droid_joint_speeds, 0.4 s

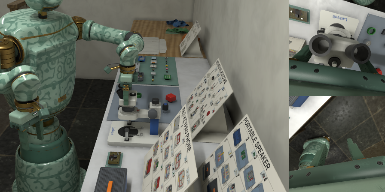R joints 90 80 -71 102 134 -124 66, 437 -464 238, 0 0 -100, 0 -100 0, 53. L joints 93 14 -80 88 125 -122 -41, 501 28 198, 0 0 -100, -41 91 0, 100. Torso joints 285. Base. Camera 1117 -1066 826, -39 81 -44, 89 45 3

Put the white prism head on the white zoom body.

[0.00, 0.00, 0.00, 0.00, 0.00, 0.00, 0.00, 0.51, -0.03, 0.00, 0.00, 0.00, -0.04, 0.02, -0.01, 0.19, 0.000, 0.000, 0.000, 0.000]
